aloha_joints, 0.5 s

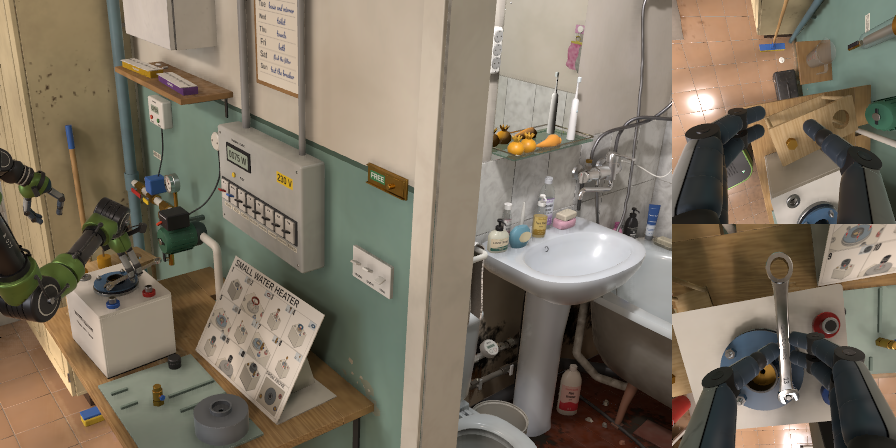R joints -26 14 92 24 -68 123, 579 49 252, 28 -4 -96, -23 -97 -3, 9, tips 0 -13 143, 12 13 145, -12 12 145. L joints 33 6 111 37 -75 121, 550 440 322, 31 14 -94, 87 -44 22, 42, tips 0 30 146, 12 -28 146, -12 -29 147. Torso joints 841. Base. Camera -408 -1610 1207, 68 62 -40, 67 -74 1
[0.573, 0.107, 1.937, 0.642, -1.315, 2.105, 0.33, 0.000, 0.030, 0.146, 0.012, -0.028, 0.146, -0.012, -0.029, 0.147, -0.460, 0.245, 1.603, 0.418, -1.190, 2.138, 0.07, 0.000, -0.013, 0.143, 0.012, 0.013, 0.145, -0.012, 0.012, 0.145, 0.841, 0.000, 0.000, 0.000]

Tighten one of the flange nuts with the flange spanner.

[0.573, 0.107, 1.937, 0.642, -1.314, 2.106, 0.33, 0.000, 0.030, 0.145, 0.012, -0.029, 0.146, -0.012, -0.029, 0.147, -0.485, 0.210, 1.648, 0.260, -1.123, 2.358, 0.00, 0.000, -0.003, 0.140, 0.012, 0.005, 0.142, -0.012, 0.003, 0.142, 0.841, 0.000, 0.000, 0.000]
